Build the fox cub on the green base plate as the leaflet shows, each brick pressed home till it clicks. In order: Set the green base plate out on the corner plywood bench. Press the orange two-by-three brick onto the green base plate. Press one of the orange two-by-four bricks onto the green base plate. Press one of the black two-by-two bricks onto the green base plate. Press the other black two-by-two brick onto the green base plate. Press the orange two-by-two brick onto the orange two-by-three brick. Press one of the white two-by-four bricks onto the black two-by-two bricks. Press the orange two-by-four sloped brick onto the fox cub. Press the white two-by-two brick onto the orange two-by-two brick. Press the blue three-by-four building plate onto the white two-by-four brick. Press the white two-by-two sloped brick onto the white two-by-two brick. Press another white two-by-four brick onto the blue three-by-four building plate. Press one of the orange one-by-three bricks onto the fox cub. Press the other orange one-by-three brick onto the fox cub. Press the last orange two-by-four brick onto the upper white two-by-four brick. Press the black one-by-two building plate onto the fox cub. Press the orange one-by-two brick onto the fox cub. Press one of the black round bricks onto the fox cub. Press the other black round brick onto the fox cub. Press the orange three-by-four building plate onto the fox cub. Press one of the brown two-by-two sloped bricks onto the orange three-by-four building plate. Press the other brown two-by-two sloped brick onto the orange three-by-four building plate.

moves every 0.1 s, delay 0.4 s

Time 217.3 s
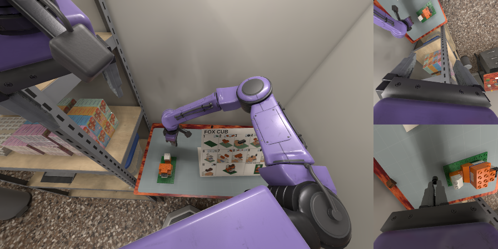C551 R479657338500600500496500400008e551560329 L458537291478596519432499427094e409510229

R473514446499470500500
R482522463499481500500
R490525481500490501500
R497520493500496501500e492514499
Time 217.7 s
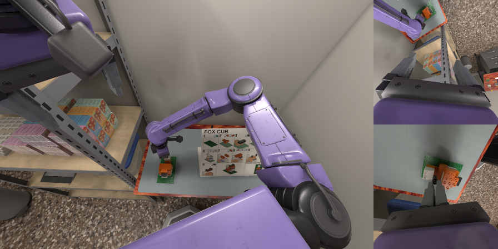C551 R468655316500600501549500413008e540561328 L458536291478596519432499427094e409510229

R500511499e500509501
hold
hold
hold
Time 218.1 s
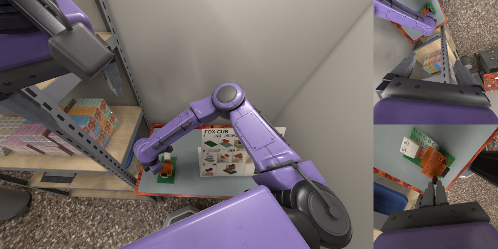C551 R463662305500600500567500426008e532566326 L458536291478596519432499427094e409510229

hold
hold
hold
hold
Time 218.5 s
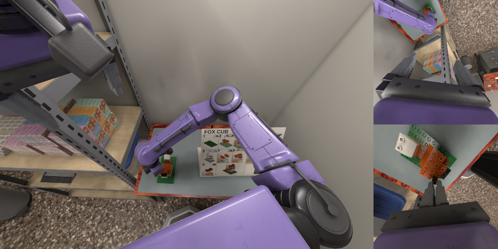C551 R462664304500600500568500426008e532567326 L458536291478596519432499427094e409510229

R500501501
R501502502
R501503502
R501503501
R501505500
R500506500
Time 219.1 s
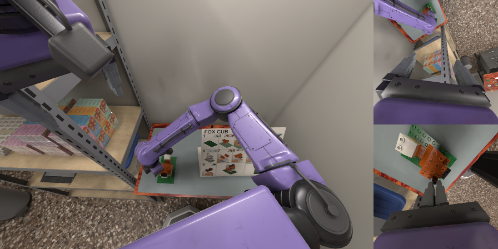C551 R463664305500600500568500426008e532567326 L458536291478596519432499427094e409510229

R500508500
R500508500
hold
R500506500
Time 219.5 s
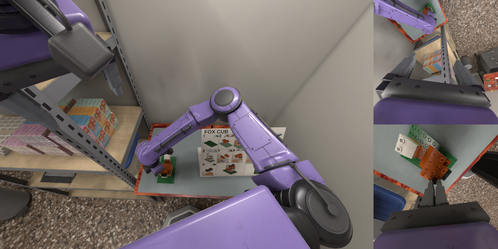C551 R463665305500600500568500426008e532568326 L458536291478596519432499427094e409510229

hold
hold
R500503500
R500500500500500500510
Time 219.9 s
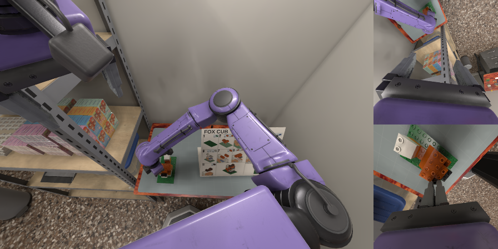C551 R462666305500600501568500426008e531568326 L458536291478596519432499427094e409510229

R500500500500500500507
hold
hold
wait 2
R500499500
